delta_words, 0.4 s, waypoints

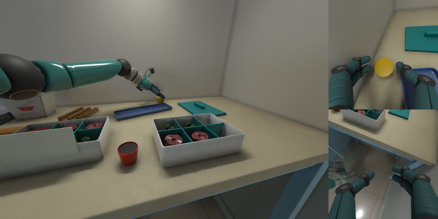R 355 98 35, -30 76 58, 78 -16 61, 39, tips 0 -29 146, 12 27 146, -12 28 147. L -26 138 626, 64 59 49, 47 21 -86, 57, tips 0 37 146, 12 -36 147, -12 -36 147. Base. Head 32 20. Camera 195, 0 35 94, 100 0 0

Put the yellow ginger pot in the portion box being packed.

R down 1 tipaway 0 open 1t500500499i500500500m500500499 L right 6 down 16 away 3 tipnear 10 ccw 2 tipleft 9 open 1t500500500i500500500m500500500 B500500500
